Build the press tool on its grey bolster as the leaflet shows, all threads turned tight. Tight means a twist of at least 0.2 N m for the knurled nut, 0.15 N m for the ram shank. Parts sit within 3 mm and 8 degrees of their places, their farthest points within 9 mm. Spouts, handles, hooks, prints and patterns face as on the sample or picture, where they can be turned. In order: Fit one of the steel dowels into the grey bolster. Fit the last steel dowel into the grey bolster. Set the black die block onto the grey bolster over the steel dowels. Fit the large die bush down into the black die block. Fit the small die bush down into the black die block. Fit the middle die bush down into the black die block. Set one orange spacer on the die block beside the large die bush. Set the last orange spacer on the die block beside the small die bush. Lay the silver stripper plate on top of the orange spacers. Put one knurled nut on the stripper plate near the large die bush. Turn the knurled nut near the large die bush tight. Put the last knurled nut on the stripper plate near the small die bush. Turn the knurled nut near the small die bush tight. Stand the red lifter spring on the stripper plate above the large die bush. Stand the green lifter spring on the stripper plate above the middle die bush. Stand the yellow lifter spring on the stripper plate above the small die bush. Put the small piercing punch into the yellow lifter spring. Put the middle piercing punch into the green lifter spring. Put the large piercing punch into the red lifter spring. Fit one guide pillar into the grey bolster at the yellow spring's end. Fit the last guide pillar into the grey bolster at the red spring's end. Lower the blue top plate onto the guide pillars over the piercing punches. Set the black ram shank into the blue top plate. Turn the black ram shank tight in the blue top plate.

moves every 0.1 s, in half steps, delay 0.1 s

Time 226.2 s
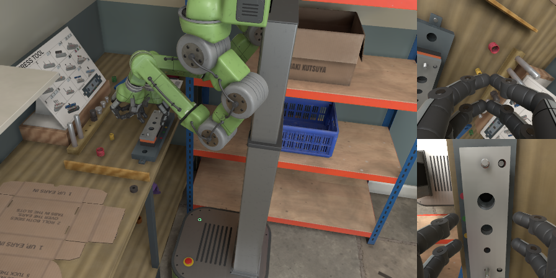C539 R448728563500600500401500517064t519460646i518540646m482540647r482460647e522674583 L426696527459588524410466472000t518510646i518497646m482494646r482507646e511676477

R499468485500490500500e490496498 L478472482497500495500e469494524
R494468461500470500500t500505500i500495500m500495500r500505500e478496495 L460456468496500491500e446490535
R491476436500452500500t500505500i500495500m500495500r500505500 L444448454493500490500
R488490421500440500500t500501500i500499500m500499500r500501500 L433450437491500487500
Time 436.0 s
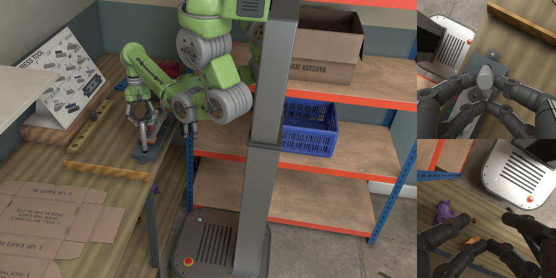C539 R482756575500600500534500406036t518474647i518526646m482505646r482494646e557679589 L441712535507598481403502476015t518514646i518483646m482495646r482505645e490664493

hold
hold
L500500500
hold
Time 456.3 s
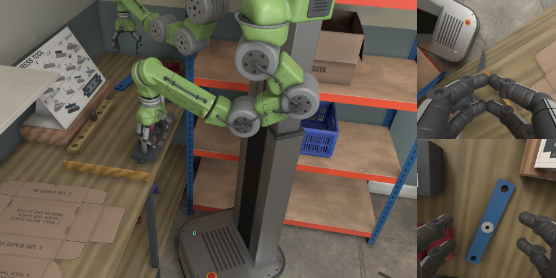C539 R406699671500600499400500505078t518453647i518547647m482547647r482453647e458651613 L459698490500600500429500430000t518508645i518495646m482494646r482507646e531662476

R505474585503546501500e482440563 Le500494500
R504478570503536501500e488446551
R501484551503526501500 Li500504498
R501490524503514501500
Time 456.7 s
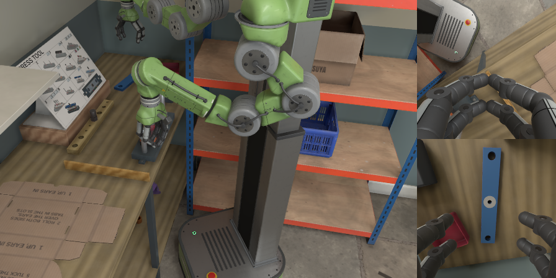C539 R407694688501600499407501536078t518453647i518547647m482547647r482453647e454638626 L459698490500600500429500430000t518508645i518495646m482494646r482507646e531661475

R500494504
R501498497501500502500
R501498497
hold
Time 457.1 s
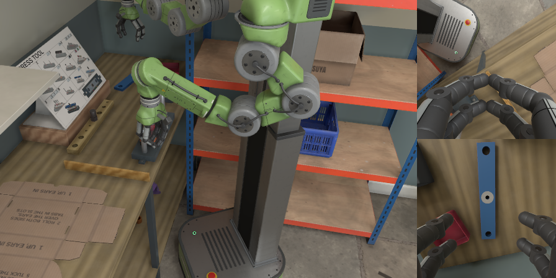C539 R407694690500600500408500539078t518453647i518547647m482547647r482453647e454635629 L459698489500600500429500430000t518508645i518496646m482494646r482507646e531661475

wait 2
R503498496
L505498497
Lm500503499
hold
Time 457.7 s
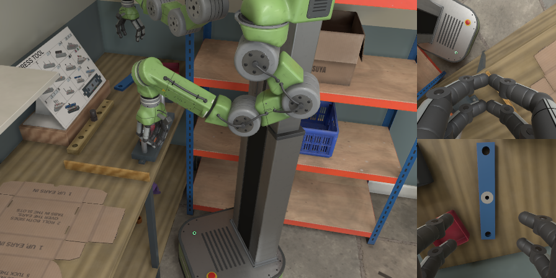C539 R407694690500600500408500539078t518453647i518547647m482547647r482453647e454635629 L459698489500600500429500430000t518508645i518496646m482494646r482507646e531661475

hold
R504500498 L503502501
R504508498e499498503 L502510499e496518500
R504520498e500522500 L502522499e496528500
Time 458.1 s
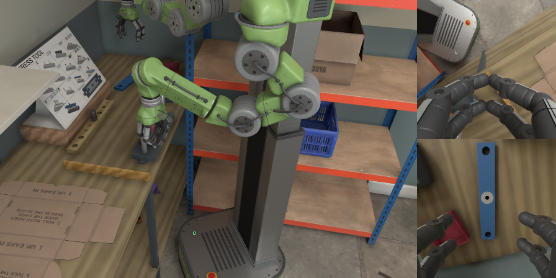C539 R407695690500600500408500539078t518453647i518547647m482547647r482453647e454635629 L459699490500600500429500430000t518508645i518496646m482494646r482507646e531662475

R503530496e500540500 L504534498e498536501
R503540496e500546500 L502540499e500540500
R504548498e498550501 L502550499e498550501
R504556498e499556503 L504558498e498558501
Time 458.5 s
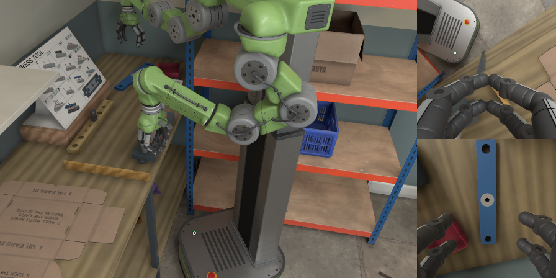C539 R407702690500600500408500539078t518453647i518547647m482547647r482453647e454642629 L459707490500600500429500430000t518508645i518496646m482494646r482507646e531669475

R504558498e498554501 L504560498e500560500
R504552498e500548500 L502552499e500552500
R504544498e498544501 L502546499e498546501
R504540498e498542501 L504542498e498544501
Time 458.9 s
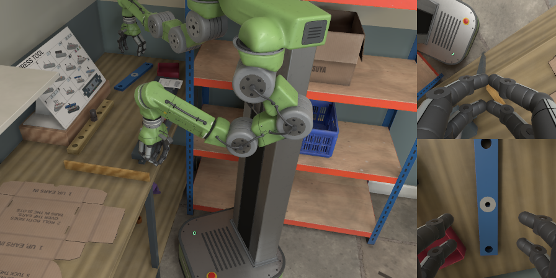C539 R407715690500600500408500539078t518453647i518547647m482547647r482453647e454656629 L459720490500600500429500430000t518508645i518496646m482494646r482507646e531683475

R504540498e498542501 L504542498e500544500
R504540498e498542501 L502542499e498542501
R502540499e498542501 L502542499e498542501
R501542497e498544501 L502544499e500544500
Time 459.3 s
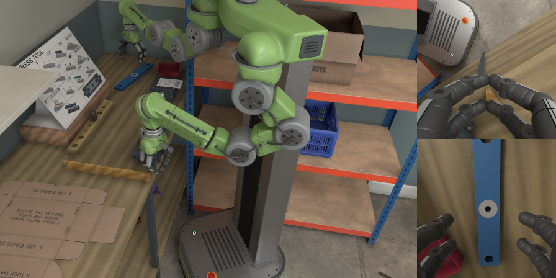C539 R407725690500600500408500539078t518453647i518547647m482547647r482453647e454665629 L459729490500600500429500430000t518508645i518496646m482494646r482507646e531693475

R503542496e500544500 L504544498e500544500
R504538498e500542500 L504540498e498542501
R504538498e499540503 L502540499e498542501
R504540498e498540501 L502540499e498542501
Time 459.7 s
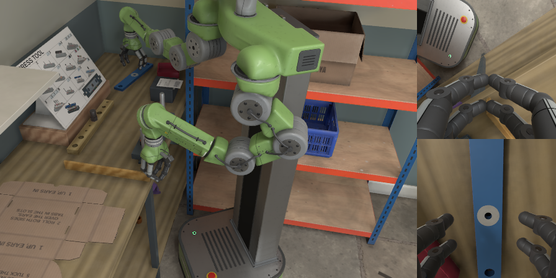C539 R407733690500600500408500539078t518453647i518547647m482547647r482453647e454672629 L459737489500600500429500430000t518508645i518496646m482494646r482507646e531700475

R504538498e498540501 L502540499e498540501
R502532499e498536501 L502532499e498534501
R502522499e497530504 L502524499e497526499
Re498516501 Le498514501
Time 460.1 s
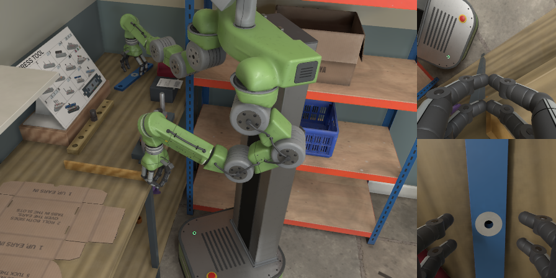C539 R407741690500600500408500539078t518453647i518547647m482547647r482453647e454683629 L459746490500600500429500430000t518508645i518496646m482494646r482507646e531709475

hold
R504498498 L504500498m500504498
hold
hold
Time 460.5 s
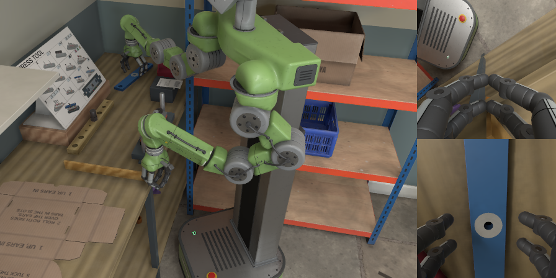C539 R407741690500600500408500539078t518453647i518547647m482547647r482453647e454683629 L459746489500600500429500430000t518508645i518496646m482494646r482507646e531710475

R500502500
R498508501
R498512501
R501516497
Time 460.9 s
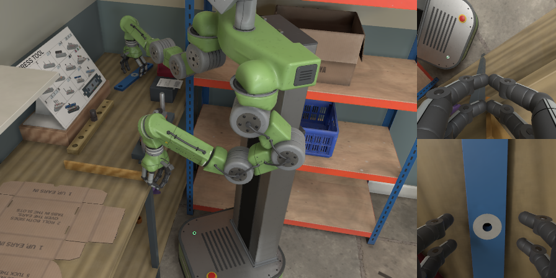C539 R406743690500600500408500539078t518453647i518547647m482547647r482453647e453683629 L459746489500600500429500430000t518508645i518496646m482494646r482507646e531710475

R503518496
R504520498 Lm500503499
R502512499
R502502499
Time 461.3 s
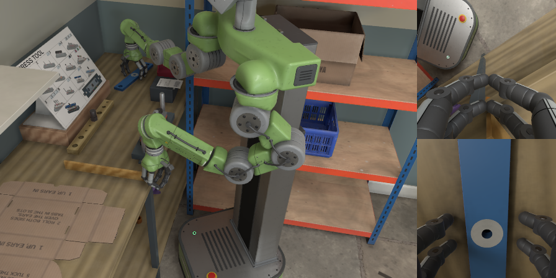C539 R406747690500600500408500539078t518453647i518547647m482547647r482453647e453685629 L459746489500600500429500430000t518508645i518496646m482494646r482507646e531710475

hold
Rr500501500
Rt500503500i500497500m500498500r500502500
R504500498t500508500i500492500m500492500r500508500
Rt500511500i500488500m500488500r500511500
Rt500511500i500488500m500488500r500512500
Rt500512500i500488500m500488500r500512500
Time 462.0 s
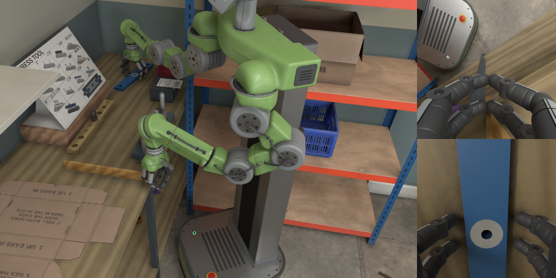C539 R406747690500600500408500539064t518460647i518540647m482541647r482458647e453685629 L459746489500600500429500430000t518508645i518496646m482494646r482507646e531710475

Rt500510500i500490500m500489500r500512500
Rt500505500i500495500m500495500r500506500
Rt500500499i500500499m500500499r500505500
Rt500508498i500490498m500490498r500509498
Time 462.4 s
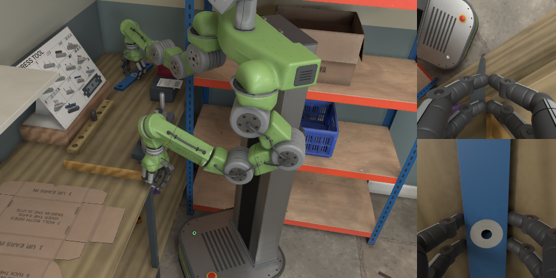C539 R406747690500600500408500539046t518470647i518531647m482531647r482470647e453685629 L459746489500600500429500430000t518508645i518496646m482494646r482507646e531710475

Rt500520494i500473492m500473492r500525492
Rt500530489i500459483m500459483r500539483
Rt500532487i500457480m500457480r500542481
hold
Rm500458481
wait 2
R501490497 L516504496
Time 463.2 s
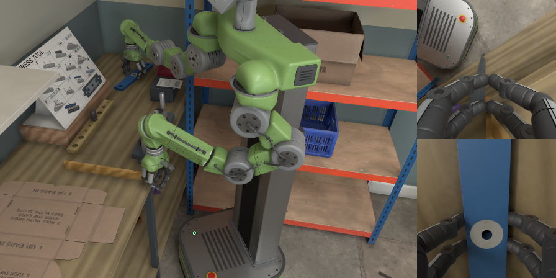C539 R406747690500600500408500539043t518471646i518530646m482530646r482471646e453685629 L459746489500600500429500430000t518508645i518496646m482494646r482507646e531710475

R501482497 L534512492
R502472499 L560520485e557524489
R502462499 L580528482
R504462498 L590532479
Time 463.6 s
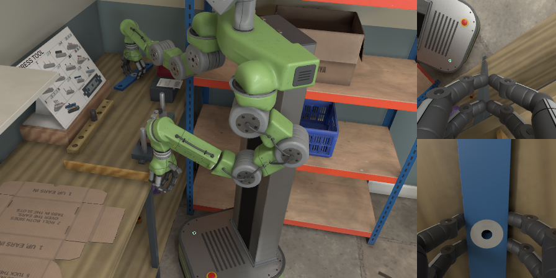C539 R406746690501600499408501539043t518471646i518530646m482530646r482471646e454685629 L470750488500600500429500430000t518508645i518496646m482494646r482507646e542714473

L588528478
R504478496 L570524483
R502480499 L546518488
R500482500 L521510494
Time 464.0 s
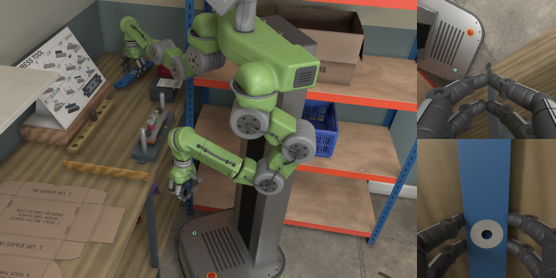C539 R406743690500600500408500539043t518471646i518530646m482530646r482471646e454684629 L484755484499600500429499430000t518508645i518496646m482494646r482507646e555717471

L509504495
hold
L504500498
hold
hold
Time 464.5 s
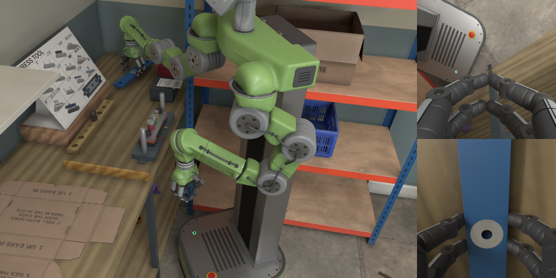C539 R406743690500600500408500539043t518471646i518530646m482530646r482471646e453684629 L485756484500600500429500430000t518508645i518496646m482494646r482507646e558717471

R505486497
L503502496
Li500503499
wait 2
R503482496e498486501 L504496498e497498499
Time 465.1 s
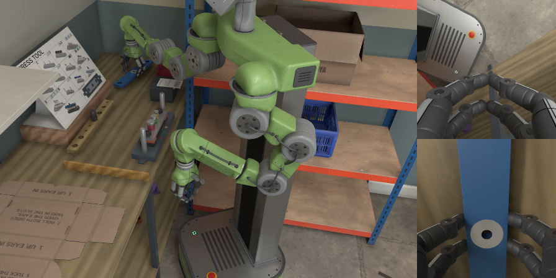C539 R406743690500600500408500539043t518471646i518530646m482530646r482471646e453684629 L485756484500600500429500430000t518508645i518495646m482494646r482507646e558718471

R503474496e498478501 L504488498e497490499
R503464496e498468501 L503478496e497478499
R505456497e499462503 L504468496e497468499
R505444497e499456503 L504456498e497458499
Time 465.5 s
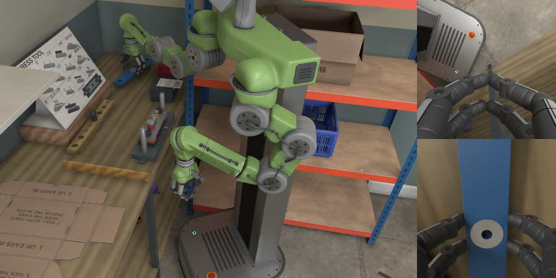C539 R406738690500600500408500539043t518471646i518530646m482530646r482471646e453679629 L485751484500600500429500430000t518508645i518495646m482494646r482507646e558713471

R505436497e499448503 L504450498i500504498e497452499
R503438496e498446501 L504452498e497452499
R504442496e498448501 L503454496e497454499
R504444496e498450501 L503456496e497456499
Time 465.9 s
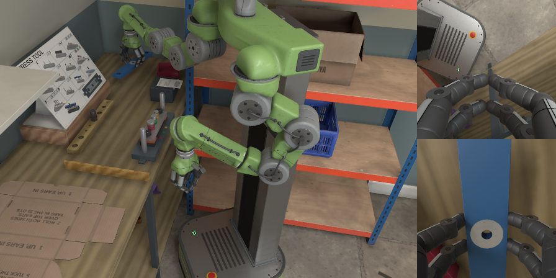C539 R406729690500600500408500539043t518471646i518530646m482530646r482471646e454671629 L485742484500600500429500430000t518508645i518496646m482494646r482507646e558705471

R504444498e499450503 L504456498e497458499
R504448498e499452503 L504460498e497460499
R505446497e499452503 L504460498e497460499
R504446496e498452501 L503458496e497458499
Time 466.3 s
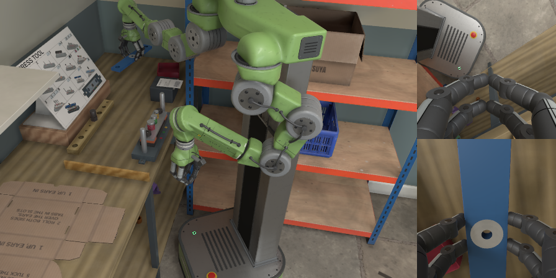C539 R406719690500600500408500539043t518471646i518530646m482530646r482471646e453660629 L485732484500600500429500430000t518508645i518496646m482494646r482507646e558694471

R504444496e498452501 L503456496e497458499
R504446496e498452501 L504458498e497458499
R505446497e499452503 L504460498e497458499
R504446498e497452504 L504458496e497458499
